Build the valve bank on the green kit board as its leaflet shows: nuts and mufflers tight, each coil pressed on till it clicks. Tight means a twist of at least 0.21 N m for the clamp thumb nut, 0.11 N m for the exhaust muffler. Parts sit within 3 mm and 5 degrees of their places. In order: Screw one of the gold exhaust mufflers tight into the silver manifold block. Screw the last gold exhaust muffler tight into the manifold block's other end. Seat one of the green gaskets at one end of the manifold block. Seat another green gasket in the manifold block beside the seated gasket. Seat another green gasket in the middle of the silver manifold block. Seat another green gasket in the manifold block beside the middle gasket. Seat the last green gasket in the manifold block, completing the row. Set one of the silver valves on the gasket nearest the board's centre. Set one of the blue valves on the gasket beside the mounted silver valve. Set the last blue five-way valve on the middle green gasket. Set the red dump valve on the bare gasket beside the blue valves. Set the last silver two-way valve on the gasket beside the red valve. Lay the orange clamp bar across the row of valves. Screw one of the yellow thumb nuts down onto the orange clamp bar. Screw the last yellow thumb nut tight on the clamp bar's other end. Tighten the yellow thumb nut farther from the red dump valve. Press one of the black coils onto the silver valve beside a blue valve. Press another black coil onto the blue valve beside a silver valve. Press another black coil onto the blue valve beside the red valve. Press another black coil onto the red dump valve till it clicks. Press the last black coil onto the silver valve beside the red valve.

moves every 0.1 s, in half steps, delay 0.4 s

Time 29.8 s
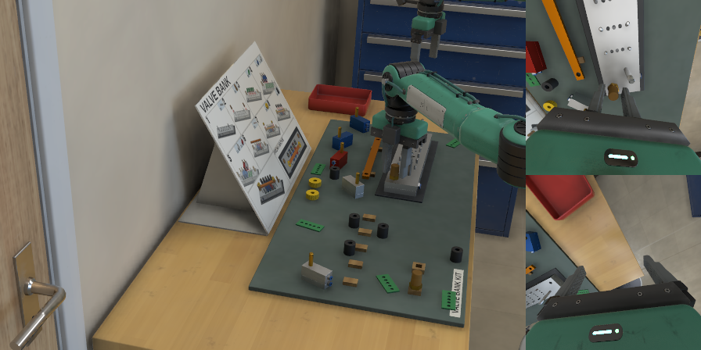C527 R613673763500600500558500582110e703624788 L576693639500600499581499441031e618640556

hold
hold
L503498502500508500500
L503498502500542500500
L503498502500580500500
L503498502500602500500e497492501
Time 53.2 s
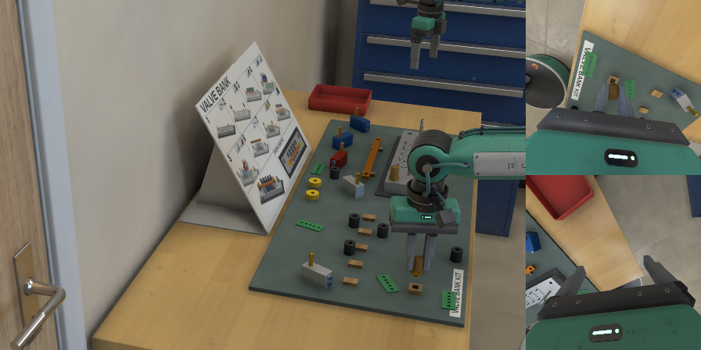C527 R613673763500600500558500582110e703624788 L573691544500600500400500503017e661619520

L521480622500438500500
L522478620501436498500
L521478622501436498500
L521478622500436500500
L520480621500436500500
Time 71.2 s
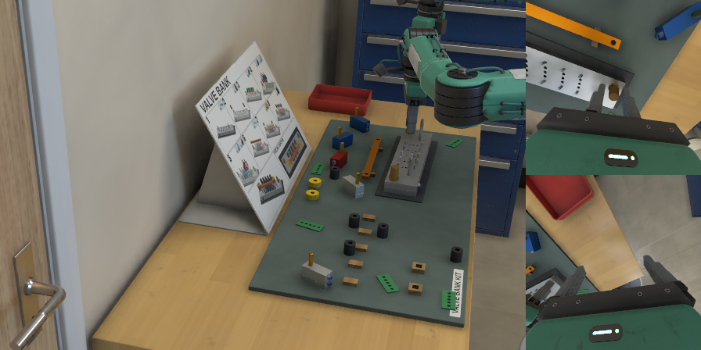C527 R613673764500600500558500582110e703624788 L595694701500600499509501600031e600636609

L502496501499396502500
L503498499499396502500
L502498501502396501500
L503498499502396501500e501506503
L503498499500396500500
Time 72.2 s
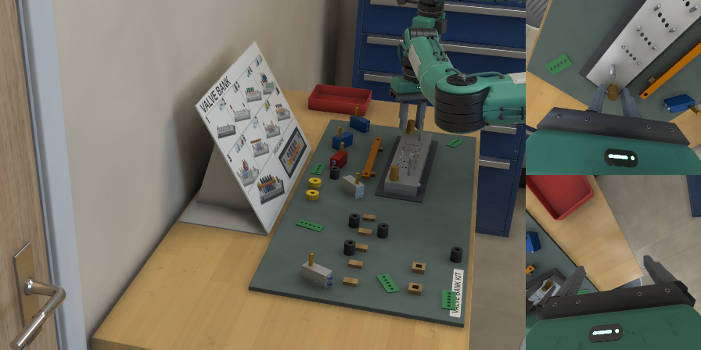C527 R613673764500600500558500582110e703624788 L595693701500600499406499465031e601638609

L503498499500396500500e501506503
L503498499502396501500
L503496499501396503500
L503498499499402502500
L502498501500438500500
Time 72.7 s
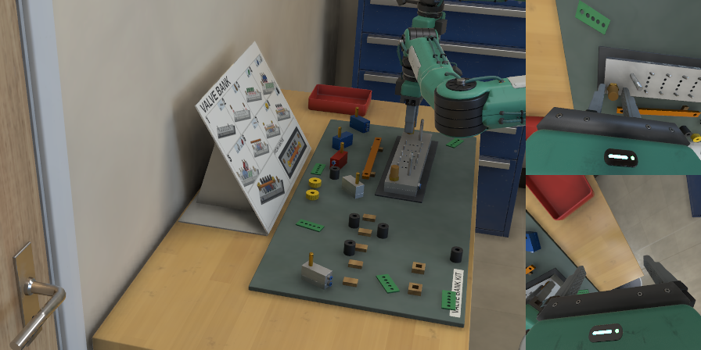C527 R613673764500600500558500582110e703624788 L595694701500600498474498403031e601641610

hold
L503498499500496500500
hold
hold
L503498499500502500469
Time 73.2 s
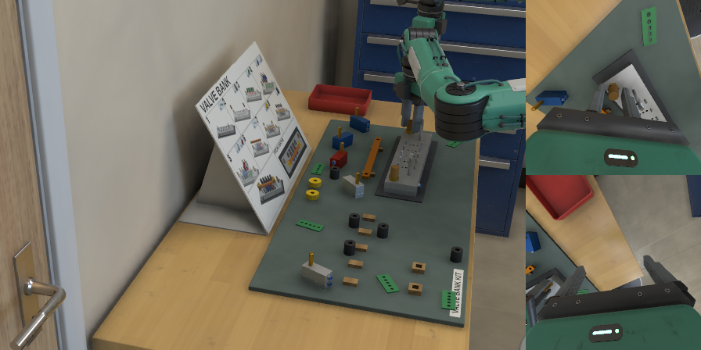C527 R613673764500600500558500582110e703624788 L595694701500600499547499412031e601643610

hold
hold
hold
L503498499500506500500e499494502
L503498499500542500500e498490503
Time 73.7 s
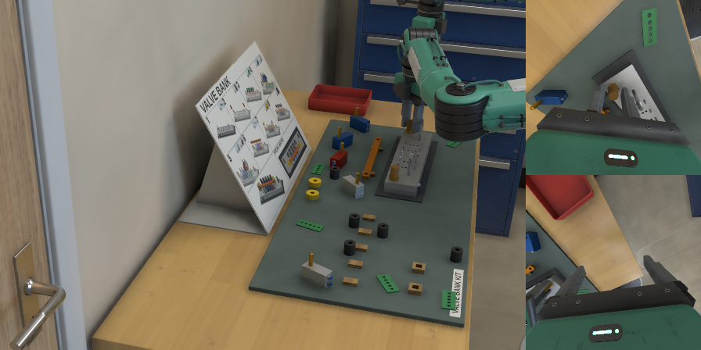C527 R613673764500600500558500582110e703624788 L595694701500600499547499412020e601643610

L503498499500580500500
L503498499500600500500
L503498499500604500500
L503498499501604498500e499492502
L503498499501604498500
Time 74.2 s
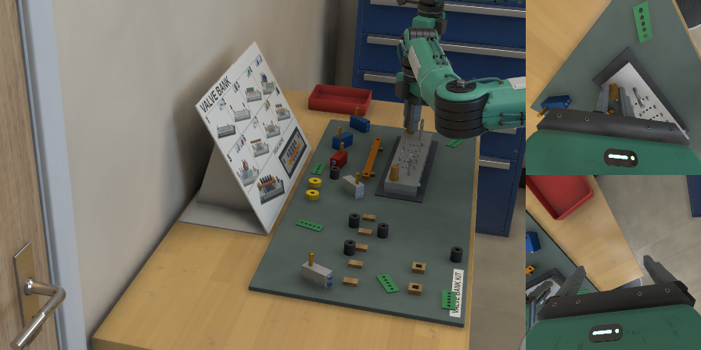C527 R613673764500600500558500582110e703624788 L595694701500600499528499404017e601642610

L501498498498604499500
L501498498498606499500
L501498498500606500500e499492502
L501498498500604500500
L501498498500604500500
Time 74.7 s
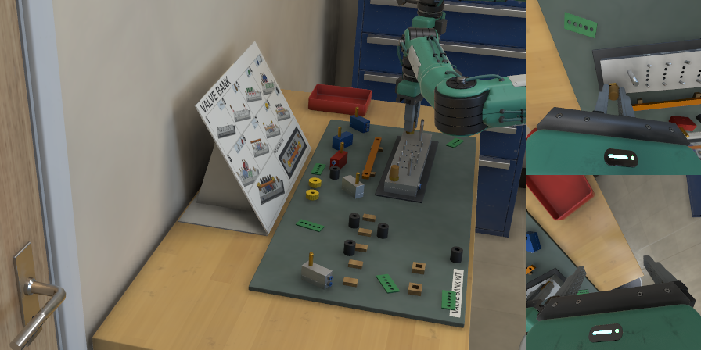C527 R613673764500600500558500582110e703624788 L595694701500600499438499421017e601640609

L501498498498604499500e499492506
L501498498498604499500
L501498498498604499500
L501498498500604500500
L499498497500604500500e499490502
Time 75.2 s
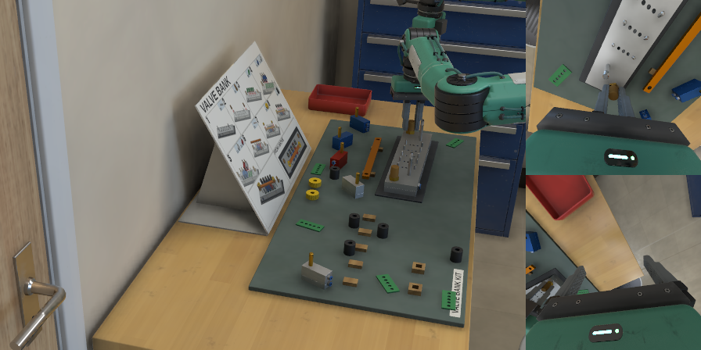C527 R613673764500600500558500582110e703624788 L595694702499600499400499496017e601639609

L499498497498604499500
L499498497498604499500
L499498497498604499500
L499498497498604499500
L499498497500604500500e499490506
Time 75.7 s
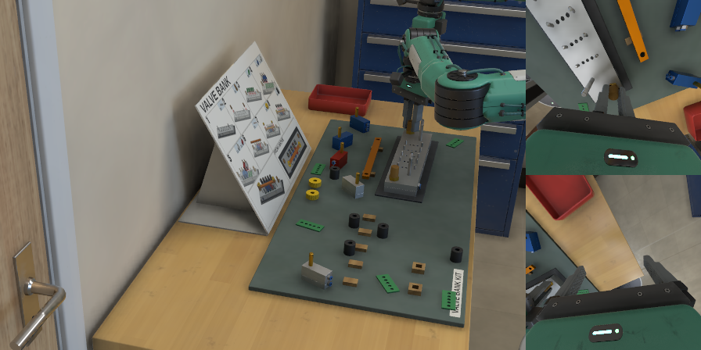C527 R613673764500600500558500582110e703624788 L595694702499600499439500580017e600637609

L501498498500604500500
L500500500500604500500
L500500500500604500500
L500500500500604500500
L500500500500598500500e500496504
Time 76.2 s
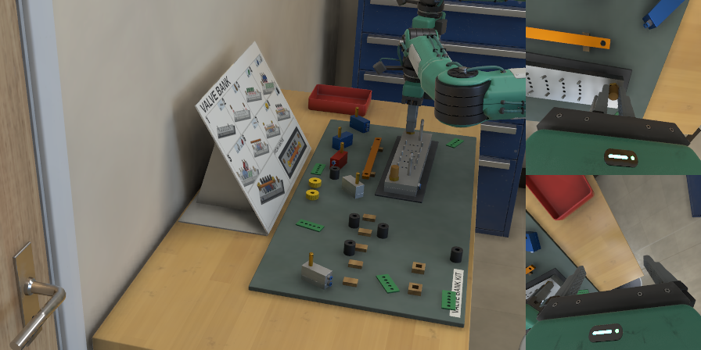C527 R613673764500600500558500582110e703624788 L595694701500600499539501592017e600635609

L500500500500562500500
L500498500500524500500
hold
hold
L500498500500498500515
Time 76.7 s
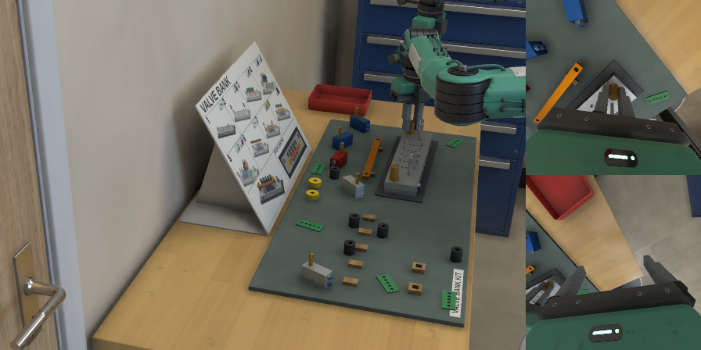C527 R613672764500600500558500582110e703624788 L595694701499600499597501526017e600634609

L500498500500498500514
hold
L504498500
L504498500500492500500
L503498499500458500500
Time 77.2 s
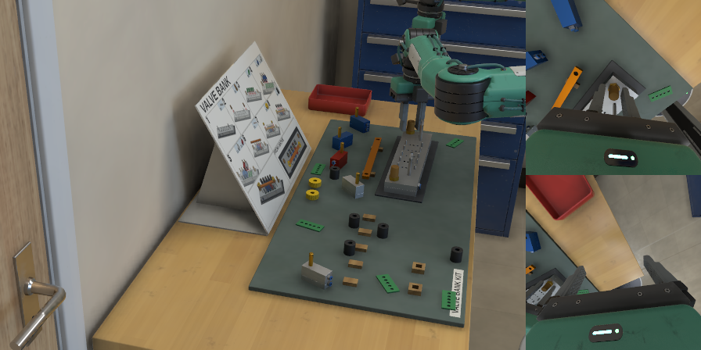C527 R613673764500600500558500582110e703624788 L594694701500600499598501522032e600634609

L503498499500420500500
L503498499499400502500e500502504
L502498501499396502500
L502498501499394502500
L503498499499394502500e501506503
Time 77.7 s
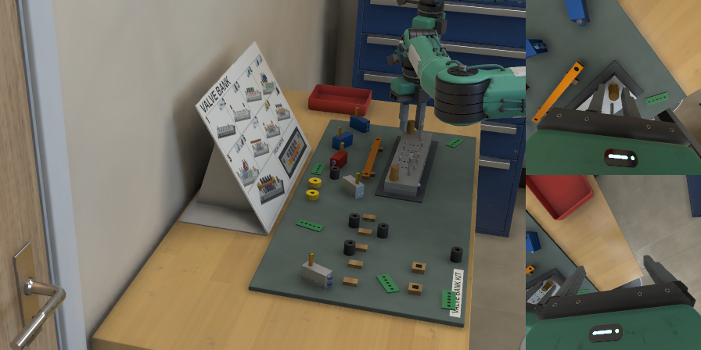C527 R613673764500600500558500582110e703624788 L595694701500600499591500541031e600634609

L503498499501396503500
L503498499501396503500
L503498499500396500500e500504504
L502498501500396500500
L500498500499396502500
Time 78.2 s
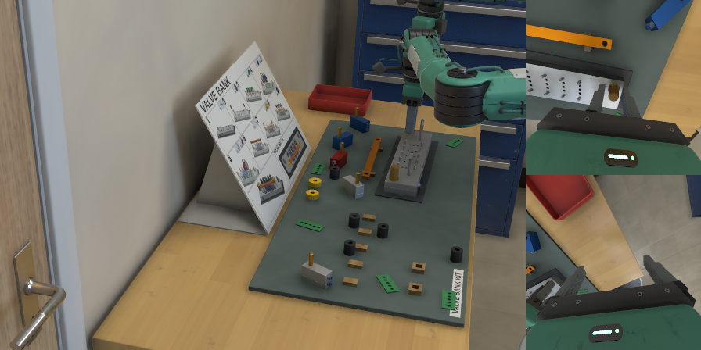C527 R613672764500600500558500582110e703624788 L595694701500600499518501598031e600636610

L503498499499396502500
L503498499502396501500e501506503
L503498499502396501500
L503498499500394500500
L502498501500394500500e501508507
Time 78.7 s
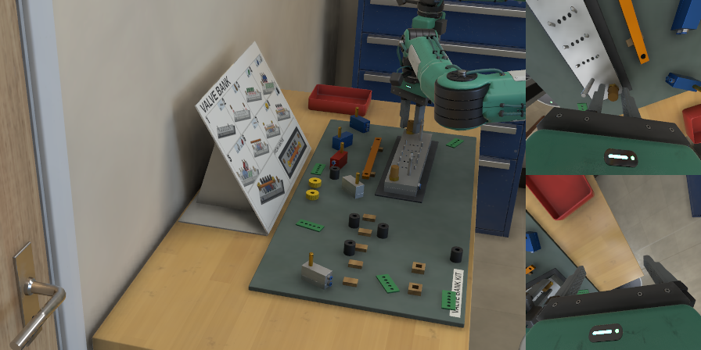C527 R613673764500600500558500582110e703624788 L595694701500600498430501572031e600637610

L502498501499396502500
L503496499499396502500
L504498500500396500500e501506503
L502498501500396500500
L500498500499396502500
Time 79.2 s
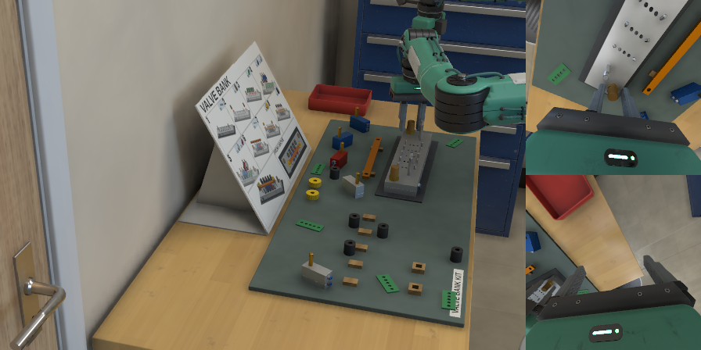C527 R613673764500600500558500582110e703624788 L594694701500600499401500483031e601639609

L503498499499396502500
L503498499502396501500e501506503
L503498499502396501500
L503496499499396502500
L503498499499402502500
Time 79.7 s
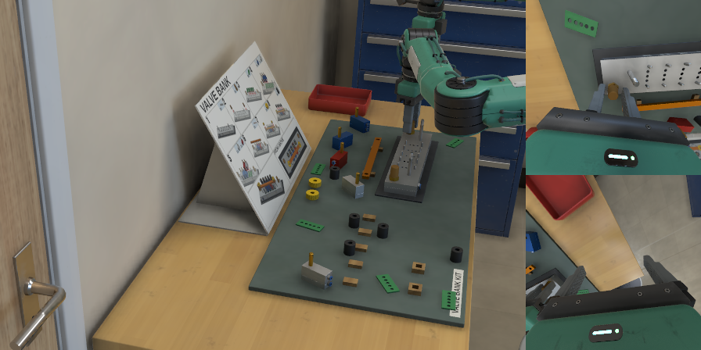C527 R613673764500600500558500582110e703624788 L594694701500600498449499414031e601640610

L502498501500438500500
L502498501502476501500
hold
hold
L503498499500502500469
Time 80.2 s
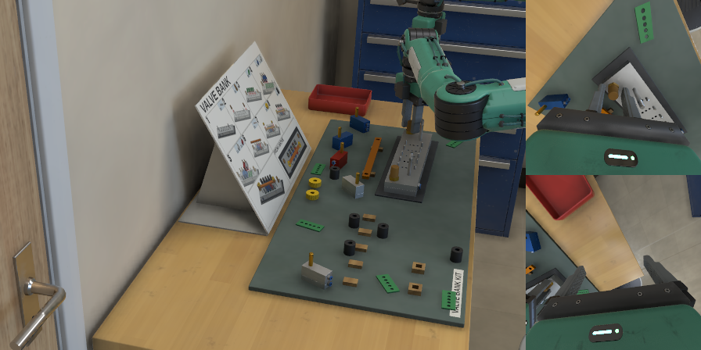C527 R613673764500600500558500582110e703624788 L595694701500600498545499411031e601643610

hold
hold
hold
L503498499500506500500
L503498499500542500500e499494506
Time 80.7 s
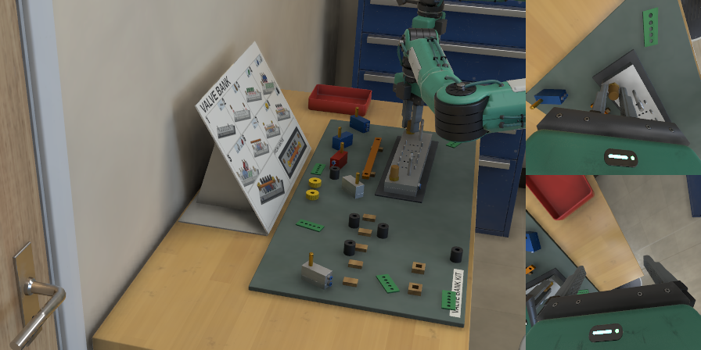C527 R613673764500600500558500582110e703624788 L595694701500600499548499412018e601643609

L503498499500582500500
L503498499498600499500
L503498499498604499500e498488508
L503498499498604499500
L503498499498604499500
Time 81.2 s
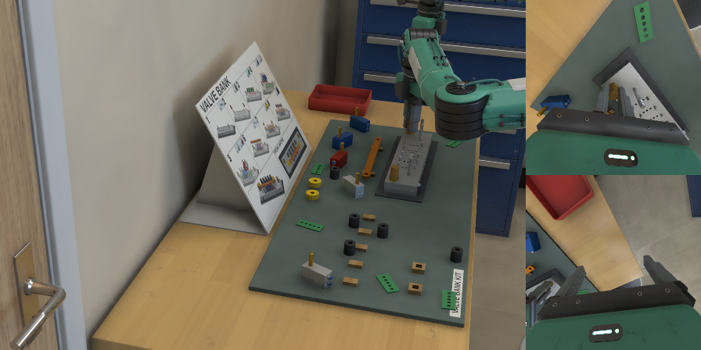C527 R613673764500600500558500582110e703624788 L595694701499600499529499404017e601642609

L503498499498604499500
L504498497498604499500e499492506
L502500497498604499500
L502500497498604499500
L502500497498604499500e499492506
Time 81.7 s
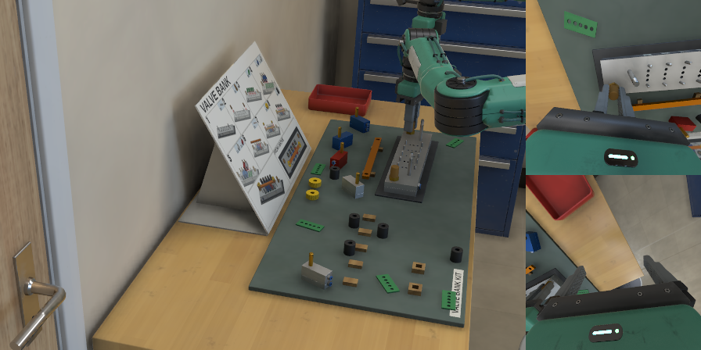C527 R613673764500600500558500582110e703624788 L595694702499600499439499421017e601640609

L502500497498604499500
L502500497498604499500
L502500497498604499500
L499500497498604499500e499492506
L499500497498604499500
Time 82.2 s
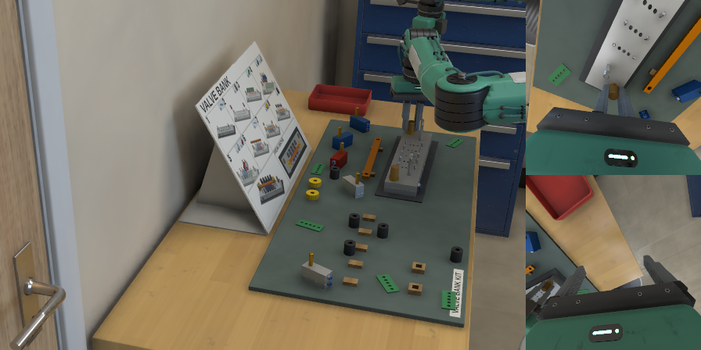C527 R613673764500600500558500582110e703624788 L595694702499600499400499505017e601638609

L499500497498604499500
L499500497498604499500
L499500497498604499500e500496504
L499500497498604499500
L499500497498604499500
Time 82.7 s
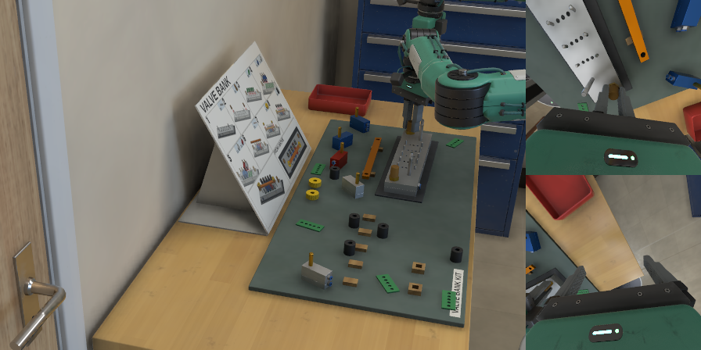C527 R613673764500600500558500582110e703625788 L595694702499600499446500584017e600636609

L499500497500604500500e499492506
L498500499500604500500
L498500499500604500500
L500500500500606500500
L500500500500598500500
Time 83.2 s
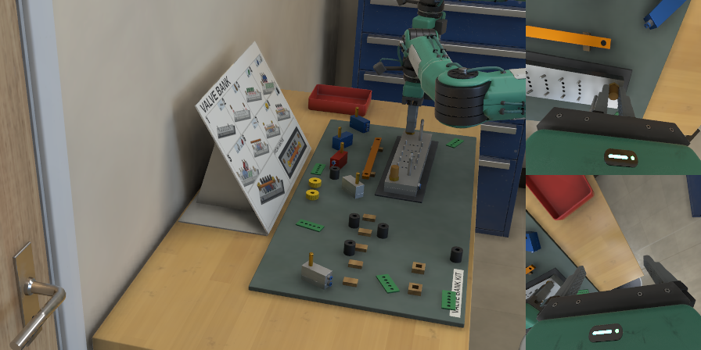C527 R613673764500600500558500582110e703624788 L595694701500600499529501596017e600636609

L500500500500562500500
hold
hold
hold
L500500500500500500514
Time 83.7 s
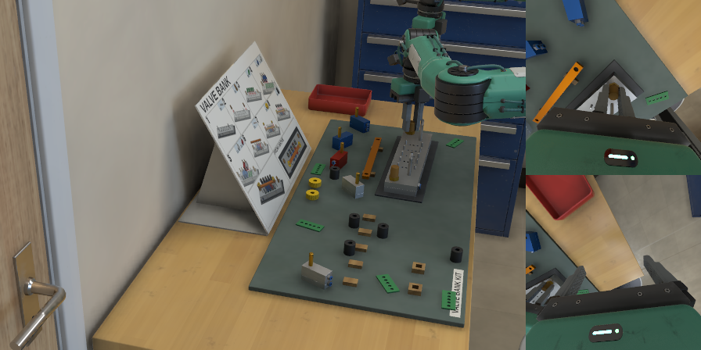C527 R613673764500600500558500582110e703625788 L595694701500600499596501527017e600635610

hold
hold
hold
L504496500500476500500e500496504
L503496499500436500500
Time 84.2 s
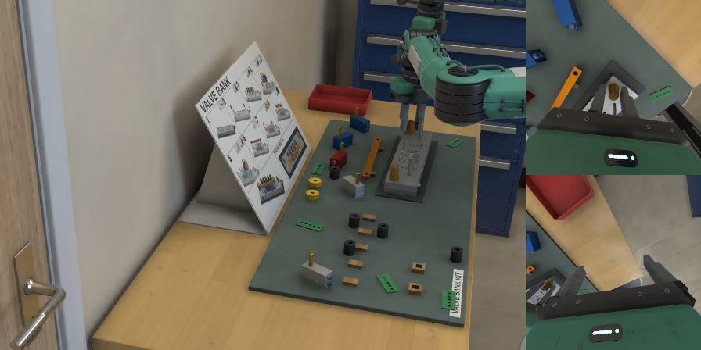C527 R613673764500600500558500582110e703625788 L595694701500600499598501522028e600635610

L502496501501406503500
L502498501501396503500e500502504
L503498499499396502500
L503498499500396500500
L503498499500396500500
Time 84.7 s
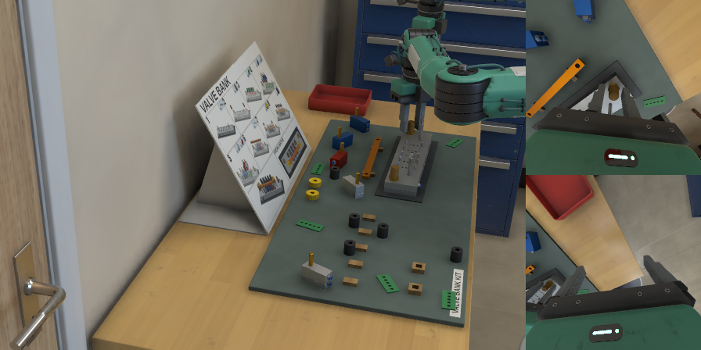C527 R613673764500600500558500582110e703624788 L595694701500600499586501550031e600634610

L503498499499396502500
L503498499499396502500e501506503
L502498501499396502500
L502498501499396502500e500500504
L503500499502396501500
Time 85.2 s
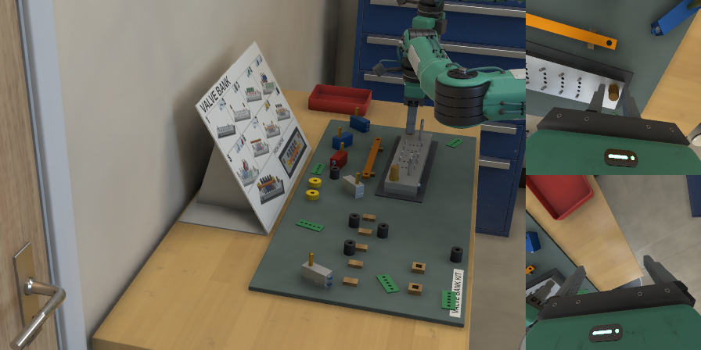C527 R613673764500600500558500582110e703624788 L595694701500600499518501598031e600636609

L503498499502396501500
L503498499499396502500
L502498501499396502500
L502498501500396500500e501504507
L503498499500396500500
